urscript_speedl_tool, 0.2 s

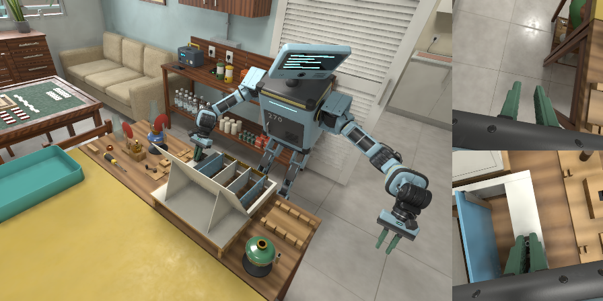R -101 837 1060, -23 92 -30, -80 0 60, 8. L 603 750 499, -28 89 -36, -78 1 63, 22. Base. Camera 942, 4 59 80, 100 -7 0

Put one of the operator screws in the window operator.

speedl(in_tool([-0.001, -0.001, 0.005, 0.00, 0.00, 0.00]), a=5) # right
rq_move(255) # right
speedl(in_tool([0.000, 0.000, 0.000, 0.00, 0.00, 0.00]), a=5) # left
rq_move(204) # left
set_base([0.000, 0.000, 0.00])
